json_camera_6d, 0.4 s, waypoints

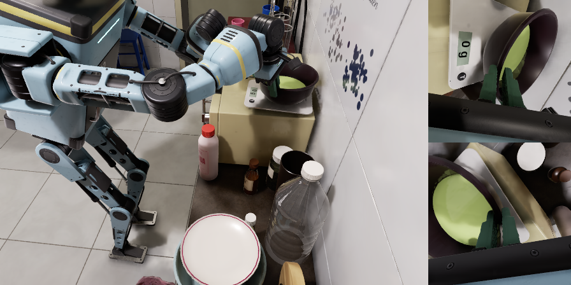R 185 -157 911, 26 62 74, -53 73 -42, 9. L 141 -226 964, 72 59 37, 67 -46 -59, 10. Camera 850, 0 -73 -69
{"right": {"position": [0.185, -0.157, 0.911], "rotation": [0.806, 0.287, -0.517, -0.532, 0.734, -0.422], "gripper": 0.009}, "left": {"position": [0.141, -0.226, 0.964], "rotation": [0.175, -0.669, 0.723, 0.668, -0.459, -0.586], "gripper": 0.010}}

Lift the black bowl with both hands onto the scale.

{"right": {"position": [0.185, -0.160, 0.910], "rotation": [0.814, 0.285, -0.506, -0.520, 0.744, -0.418], "gripper": 0.000}, "left": {"position": [0.141, -0.226, 0.964], "rotation": [0.181, -0.672, 0.718, 0.669, -0.451, -0.591], "gripper": 0.008}}
